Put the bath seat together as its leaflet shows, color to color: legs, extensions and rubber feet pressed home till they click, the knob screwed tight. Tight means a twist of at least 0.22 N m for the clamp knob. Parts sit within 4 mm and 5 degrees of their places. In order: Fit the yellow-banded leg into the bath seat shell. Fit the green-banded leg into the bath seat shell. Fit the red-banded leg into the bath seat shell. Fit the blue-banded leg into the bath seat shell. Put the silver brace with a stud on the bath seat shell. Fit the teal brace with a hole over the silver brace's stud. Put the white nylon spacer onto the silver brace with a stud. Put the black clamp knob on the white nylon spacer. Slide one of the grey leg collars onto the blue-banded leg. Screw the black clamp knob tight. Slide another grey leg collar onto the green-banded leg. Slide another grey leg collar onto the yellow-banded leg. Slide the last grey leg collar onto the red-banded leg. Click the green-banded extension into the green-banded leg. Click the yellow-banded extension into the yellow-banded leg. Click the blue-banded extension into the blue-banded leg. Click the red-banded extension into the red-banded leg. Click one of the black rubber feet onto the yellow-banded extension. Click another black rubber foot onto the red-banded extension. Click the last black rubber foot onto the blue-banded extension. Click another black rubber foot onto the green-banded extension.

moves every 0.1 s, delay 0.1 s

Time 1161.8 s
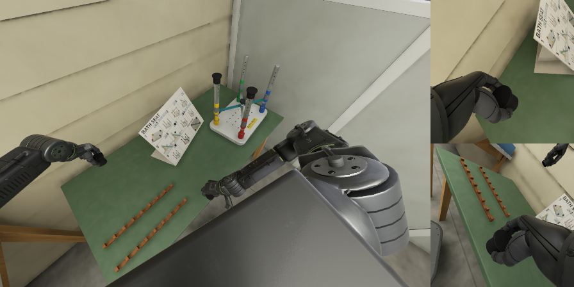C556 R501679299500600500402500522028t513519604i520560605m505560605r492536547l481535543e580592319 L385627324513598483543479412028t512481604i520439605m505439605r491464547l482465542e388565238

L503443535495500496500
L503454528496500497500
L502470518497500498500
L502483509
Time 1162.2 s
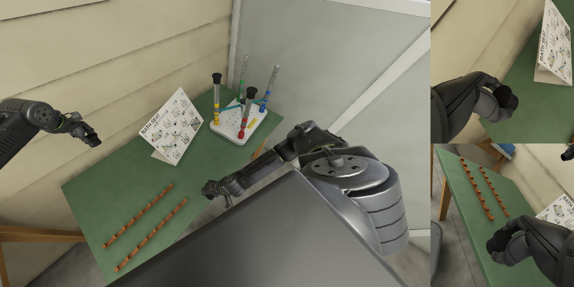C556 R501679299500600500402500522028t513519604i520559605m505560605r492536547l481535543e580592319 L386610335517596478542472414028t513481604i520439605m505440605r491464547l482465542e393559250

hold
hold
hold
hold
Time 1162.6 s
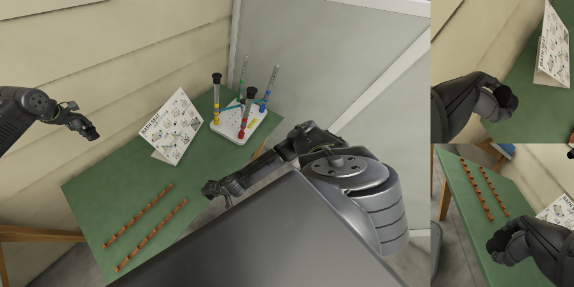C556 R501679299500600500402500522028t513519604i520559605m505560605r492536547l481535543e580592319 L386608337518596477542471414028t513481604i520439605m505440605r491464547l482465542e393558251

hold
hold
L500500498
hold
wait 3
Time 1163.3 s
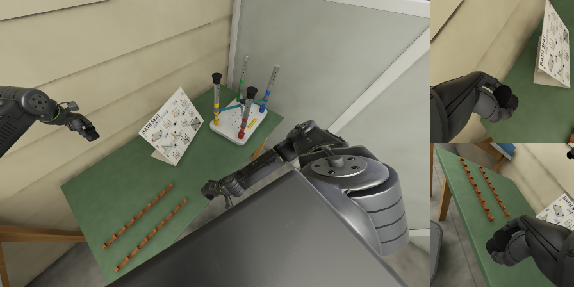C556 R501679299500600500402500522028t513519604i520559605m505560605r492536547l481535543e580592319 L386608336518596477542471414028t513481604i520439605m505440605r491464547l482465542e393558251

B501499499
Lt501483496m500508498 B504494498
B508487495
B513480492
B517474489
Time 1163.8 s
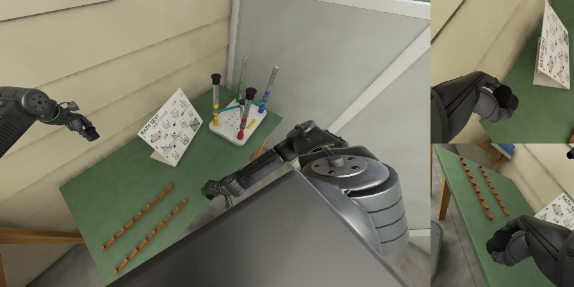C555 R501679300500600500402500522028t513519604i520559605m505560605r492536547l481535543e582592322 L386608337518596477542472414028t512481604i520439605m505439605r491464547l482465542e395558254

Rt502519495m500491497 B521467487
B525461485
B528456483
B531452481
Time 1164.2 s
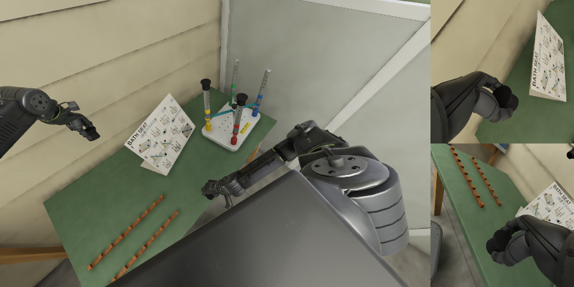C556 R501679299500600500402500522028t513519604i520559605m505560605r492536547l481535543e583592322 L386608337518596477542471414028t512481604i520439605m505439605r491464547l482465542e395558255

B534447479
B536443477
B538440476
B539438476
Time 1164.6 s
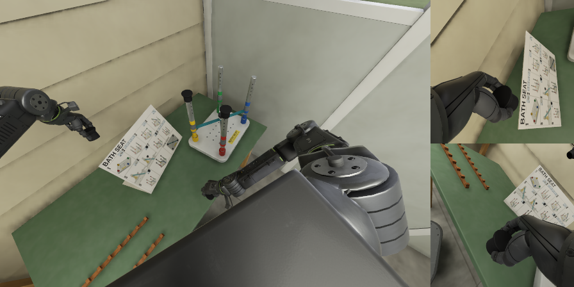C556 R501679299500600500402500522028t513519604i520559605m505560605r492536547l481535543e581592319 L386608337518596477542471414028t512481604i520439605m505439605r491464547l482465542e394558251

B540436475
B540436475
B540436475
B539437475
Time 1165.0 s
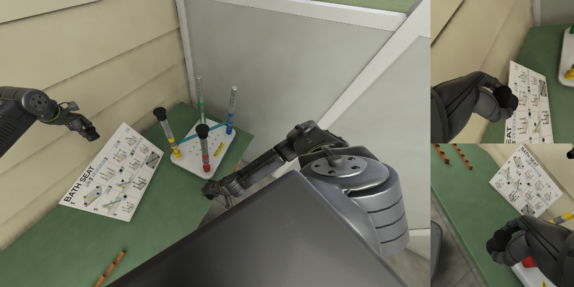C556 R501679299500600500402500522028t513519604i520559605m505560605r492536547l481535543e583592322 L386608336518596477542471414028t512481604i520439605m505439605r491464547l482465542e395558255

B538439476
B537442477
B535445478
B532449479
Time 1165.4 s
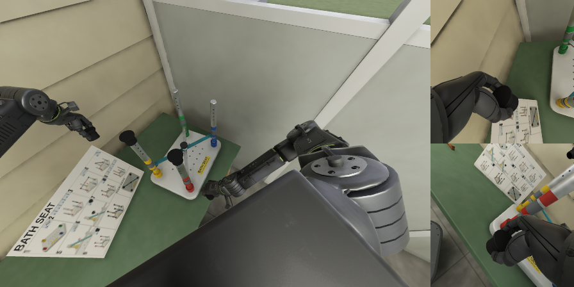C556 R501679299500600500402500522028t513519604i520559605m505560605r492536547l481535543e582592321 L386608336517596477542471414028t512481604i520439605m505439605r491464547l482465542e395558254

B529454482
B526459484
B523465486
B519471488
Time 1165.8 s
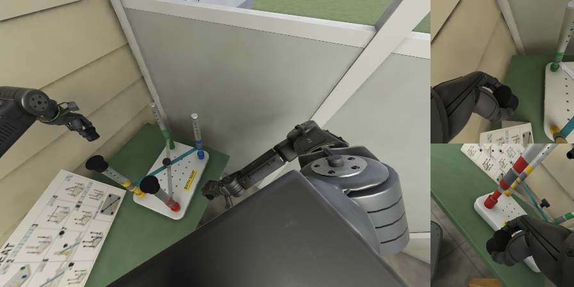C556 R501679298500600500402500522028t513519604i520559605m505560605r492536547l481535543e581592320 L386608336517596477542471414028t512481604i520439605m505439605r491464547l482465542e394558252

Rt503519495i498490498 B515477491
B510484494
B506491497
hold
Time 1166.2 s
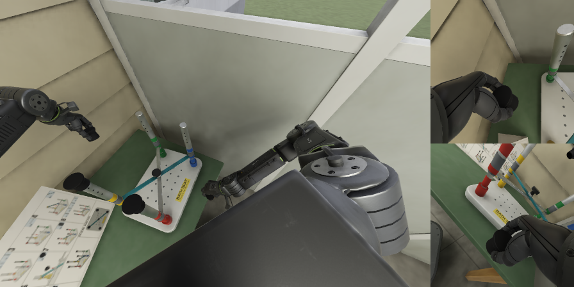C556 R501679298500600500402500522028t514519604i519560605m505560605r492536547l481535543e580592318 L386608336517596476542471414028t512481604i520439605m505439605r491464547l482465542e392558249

hold
hold
hold
hold
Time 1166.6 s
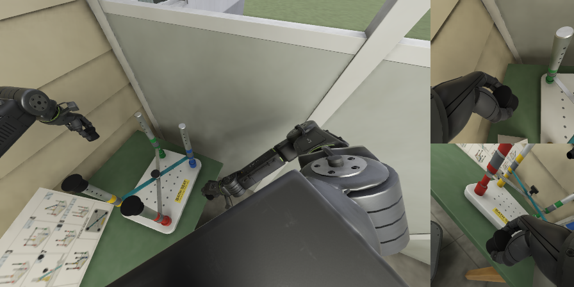C556 R501679299500600500402500522028t514519604i519560605m505560605r492536547l481535543e581592320 L386608336518596477542471414028t512481604i520439605m505439605r491464547l482465542e393558251

hold
hold
hold
Rt500519495 L508494504502503501500
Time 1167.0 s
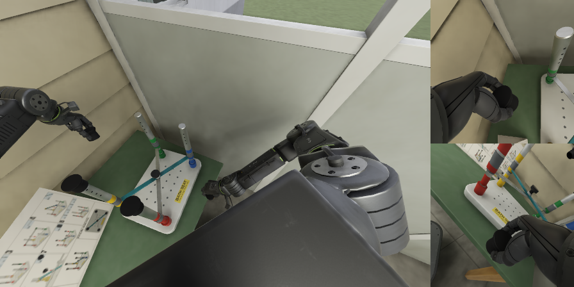C556 R501679299500600500402500522028t514519604i519560605m505560605r492536547l481535543e580592319 L386608336518596477542471414028t512481604i520439605m505439605r491464547l482465542e393558251

L518488510504505502500
L531481520507508503500
L541476527509510504500
L547473532510512504500
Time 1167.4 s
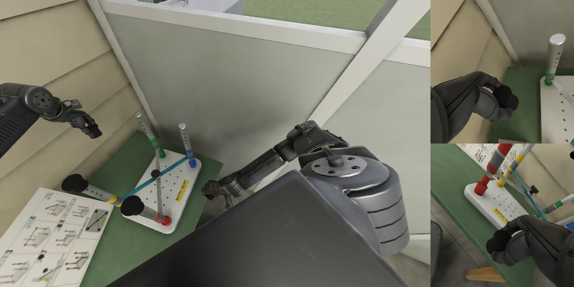C556 R501679299500600500402500522028t513519604i519560605m505560605r492536547l481535543e580592319 L391605340514597480538476411028t512481604i520439605m505439605r491464547l482465542e395557253

L551472534510512504500
L553475535510512504500e519491526
L554480536510512504500
L553489535510513504500
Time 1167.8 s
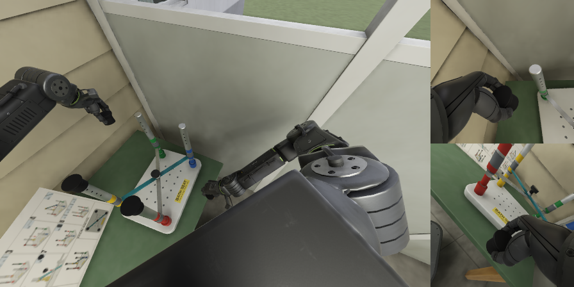C556 R501679299500600500402500522028t513519604i519560605m505560605r492536547l481535543e580592319 L406597351508599489527487404028t512481604i520439605m505439605r491464547l482465542e400555260

L550498533510512504500
L539510525509510504500
L526517516507507503500
L513515507
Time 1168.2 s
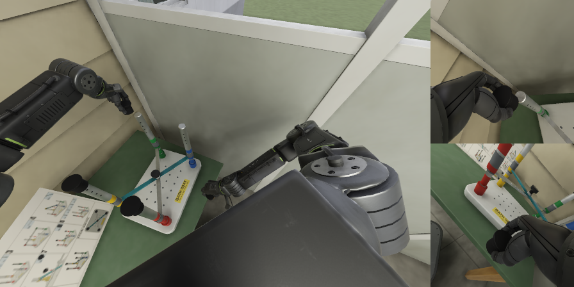C556 R501679299500600500402500522028t513519604i519560605m505560605r492536547l481535543e580592319 L420597362502600497515497401028t512481604i520439605m505439605r491464547l482465542e405557266

L505510502
L501504499501501500500
hold
hold
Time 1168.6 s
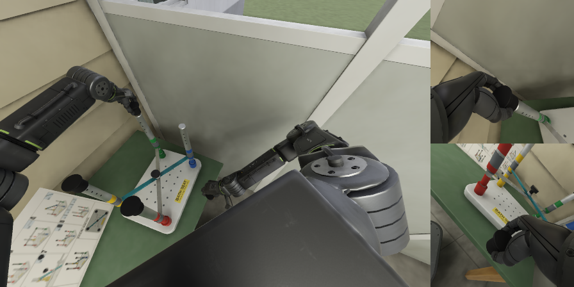C556 R501679299500600500402500522028t513519604i519560605m505560605r492536547l481535543e580592319 L422600363501600500512500401028t512481604i520439605m505439605r491464547l482465542e406558267

hold
L499501499502499499500
L499503500503499499500
L499507500504499499500
L499509499
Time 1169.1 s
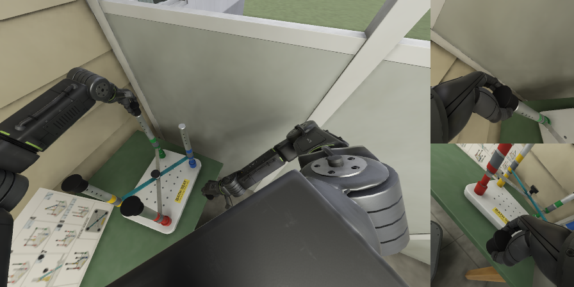C556 R501679299500600500402500522028t513519604i519560605m505560605r492536547l481535543e580592319 L422601364502600502513501401029t512481604i520439605m505439605r491464547l482465542e406559266

L499511499
L500510499
L500508499
hold
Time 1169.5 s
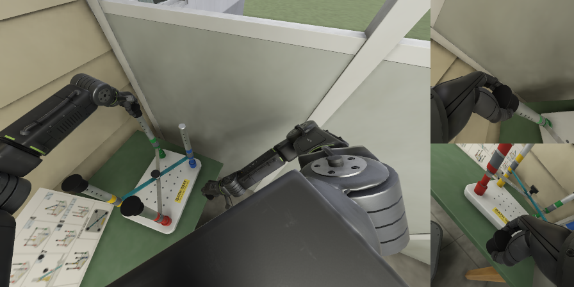C556 R501679299500600500402500522028t513519604i519560605m505560605r492536547l481535543e580592319 L422604364502600504513503401031t512482604i520438605m505438605r491464547l482465542e406561266

hold
hold
hold
L500505498t503476493i499514497m499512497
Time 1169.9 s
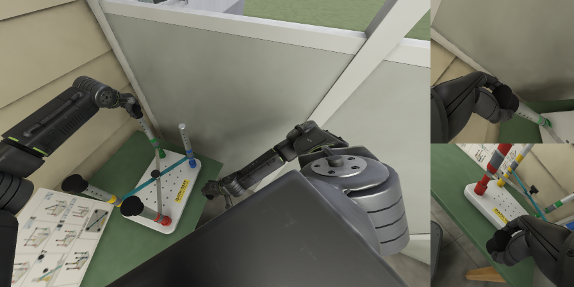C556 R501679299500600500402500522028t513519604i519560605m505560605r492536547l481535543e580592319 L422605364503600504513503401033t512483604i521437605m505438606r491464547l482465542e406562266

L500511498t504464486i498520495m499518494
L500514498t504463484i498521494m500518493
L500513498i497521494e502503502
L500512498
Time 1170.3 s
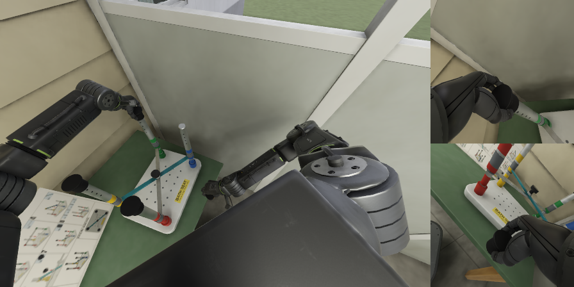C556 R501679299500600500402500522028t513519604i519560605m505560605r492536547l481535543e580592319 L422609364503600503513503401032t512483604i523438605m504439605r491464547l482465542e406563266

L500511498
L500513498
L500515499
L500515499t506464486
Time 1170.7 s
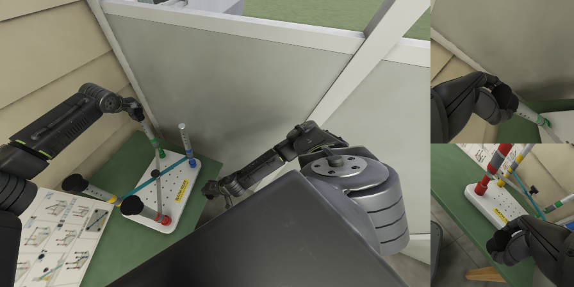C555 R501679299500600500402500522028t513519604i519560605m505560605r492536547l481535543e579592320 L422610365502600505513504401032t511482603i523438605m504438605r491464547l482465542e406564267

Lt505464486i495520495m500519493
hold
hold
L499509499
L499505499
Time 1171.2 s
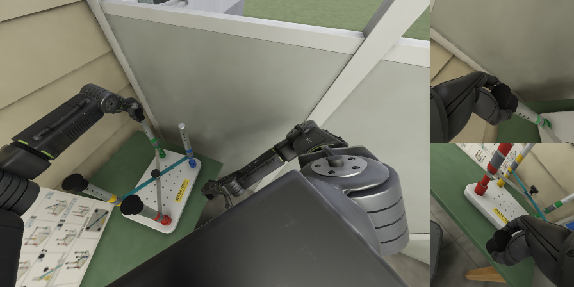C555 R500679300500600500402500522028t513519604i519560605m505560605r492536547l481535543e579592320 L422610365502600505513505401032t511482603i521438605m504438605r491464547l482465542e406564267

L499500499
L499497498
L500497498
L500497498
